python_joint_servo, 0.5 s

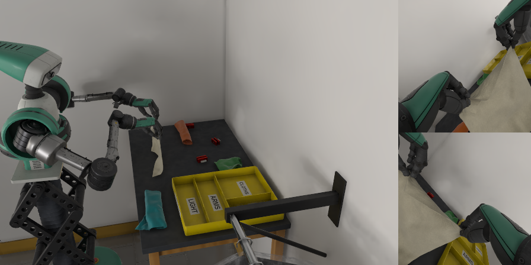R joints 62 27 -73 119 7 -83 61, 493 29 241, 47 -1 -88, 85 29 45, 0, tips 13 42 125, 23 49 125, 4 51 126, -13 47 122, -28 49 109. L joints -3 62 0 125 54 -34 10, 498 243 230, 48 -21 -85, -77 36 -52, 0, tips 13 -37 125, 20 -50 125, 3 -51 126, -12 -47 122, -27 -49 109. Torso joints 346. Base. Camera 407 -1528 1069, 16 87 -47, 98 -19 -3
right.servo_j([1.085, 0.480, -1.276, 2.078, 0.113, -1.440, 1.065])
right.gripper.move(0.000)
right.move_thumb(0.013, 0.042, 0.125)
right.move_index(0.023, 0.049, 0.125)
right.move_middle(0.004, 0.051, 0.126)
right.move_ring(-0.013, 0.047, 0.122)
right.move_little(-0.028, 0.049, 0.109)
left.servo_j([-0.050, 1.076, 0.006, 2.175, 0.938, -0.585, 0.172])
left.gripper.move(0.000)
left.move_thumb(0.013, -0.037, 0.125)
left.move_index(0.020, -0.050, 0.125)
left.move_middle(0.003, -0.051, 0.126)
left.move_ring(-0.012, -0.047, 0.122)
left.move_little(-0.027, -0.049, 0.109)
torso.move(0.346)
base.move(0.000, 0.000, 0.000)

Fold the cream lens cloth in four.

right.servo_j([1.072, 0.477, -1.305, 1.900, 0.126, -1.238, 1.057])
right.move_thumb(0.017, 0.063, 0.116)
right.move_index(0.020, 0.038, 0.120)
right.move_middle(0.004, 0.044, 0.122)
right.move_little(-0.027, 0.050, 0.109)
left.servo_j([0.207, 0.989, -0.253, 1.968, 0.955, -0.609, 0.062])
left.move_thumb(0.016, -0.057, 0.117)
left.move_index(0.019, -0.039, 0.120)
left.move_middle(0.005, -0.046, 0.123)
left.move_little(-0.027, -0.050, 0.109)
